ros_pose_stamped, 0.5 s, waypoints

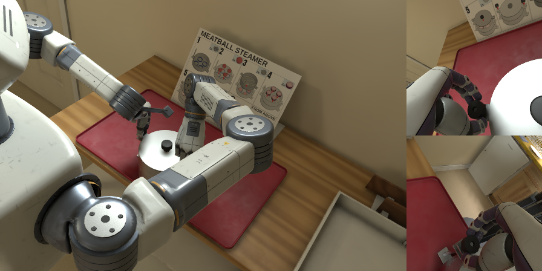R 504 -100 132, 0 0 -100, -87 -50 0, 25, tips 15 26 125, 24 66 126, 7 67 125, -10 40 66, -22 39 60. L 504 98 130, 0 0 -100, -87 -50 0, 27, tips 15 -26 125, 23 -67 126, 7 -68 125, -10 -40 66, -21 -39 59. Base. Camera -104 -451 952, 62 34 -71, 58 -80 12
right_pose: {position: {x: 0.5040, y: -0.1001, z: 0.1323}, orientation: {x: 0.865, y: -0.502, z: 0.001, w: 0.000}}
right_gripper: {position: 0.0253}
right_thumb: {thumb_x: 0.0145, thumb_y: 0.0262, thumb_z: 0.1247}
right_index: {index_x: 0.0240, index_y: 0.0662, index_z: 0.1257}
right_middle: {middle_x: 0.0066, middle_y: 0.0666, middle_z: 0.1255}
right_ring: {ring_x: -0.0102, ring_y: 0.0399, ring_z: 0.0659}
right_little: {little_x: -0.0216, little_y: 0.0388, little_z: 0.0597}
left_pose: {position: {x: 0.5039, y: 0.0980, z: 0.1304}, orientation: {x: 0.866, y: -0.501, z: 0.001, w: 0.002}}
left_gripper: {position: 0.0269}
left_thumb: {thumb_x: 0.0146, thumb_y: -0.0255, thumb_z: 0.1245}
left_index: {index_x: 0.0235, index_y: -0.0672, index_z: 0.1255}
left_middle: {middle_x: 0.0065, middle_y: -0.0676, middle_z: 0.1250}
left_ring: {ring_x: -0.0103, ring_y: -0.0404, ring_z: 0.0657}
left_little: {little_x: -0.0213, little_y: -0.0394, little_z: 0.0593}
base: {forward: 0.0000, left: 0.0000, turn_left: 0.000}

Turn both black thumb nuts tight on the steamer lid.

right_pose: {position: {x: 0.5040, y: -0.1007, z: 0.1322}, orientation: {x: 0.833, y: -0.554, z: 0.001, w: 0.000}}
right_gripper: {position: 0.0072}
right_thumb: {thumb_x: 0.0166, thumb_y: 0.0448, thumb_z: 0.1195}
right_index: {index_x: 0.0230, index_y: 0.0588, index_z: 0.1238}
right_middle: {middle_x: 0.0057, middle_y: 0.0602, middle_z: 0.1226}
right_ring: {ring_x: -0.0102, ring_y: 0.0399, ring_z: 0.0629}
right_little: {little_x: -0.0201, little_y: 0.0389, little_z: 0.0556}
left_pose: {position: {x: 0.5045, y: 0.0987, z: 0.1304}, orientation: {x: 0.834, y: -0.552, z: 0.000, w: 0.000}}
left_gripper: {position: 0.0074}
left_thumb: {thumb_x: 0.0167, thumb_y: -0.0428, thumb_z: 0.1200}
left_index: {index_x: 0.0226, index_y: -0.0582, index_z: 0.1232}
left_middle: {middle_x: 0.0064, middle_y: -0.0588, middle_z: 0.1227}
left_ring: {ring_x: -0.0103, ring_y: -0.0404, ring_z: 0.0602}
left_little: {little_x: -0.0205, little_y: -0.0405, little_z: 0.0552}
base: {forward: 0.0000, left: 0.0002, turn_left: 0.000}
